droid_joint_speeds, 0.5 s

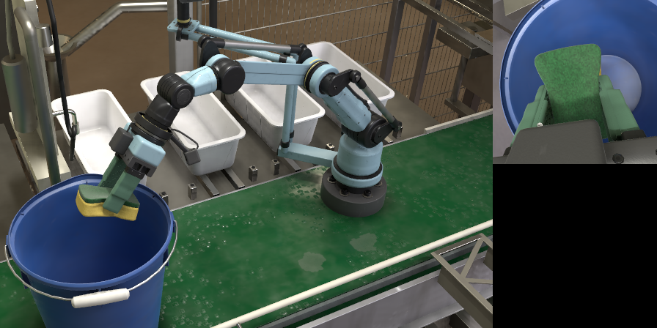R joints 35 43 71 0 49 18, 532 -366 314, 54 -37 -76, -74 -64 -21, 49. Camera 1304 92 1058, -77 -22 -60, -30 95 4

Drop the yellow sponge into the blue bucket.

[0.00, -0.12, 0.47, 0.00, -0.01, 0.00, 0.00]
